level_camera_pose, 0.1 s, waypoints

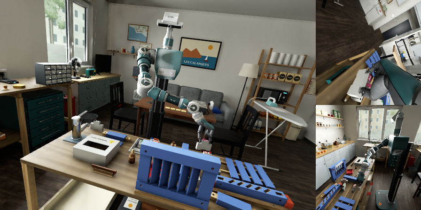R 356 442 833, 1 94 -34, 100 0 5, 25, tips 16 18 124, 16 72 126, 6 44 64, -10 41 57, -22 41 52. Base. Camera 546, 4 29 96, 99 -14 0
R589611458501594466600500505025t500500500i500500500m500500500r500500500l500500500 B500500500

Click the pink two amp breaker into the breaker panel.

R586591458501594465600500504012t501517497i502483496m500501498r500502498l500500499 B499500500
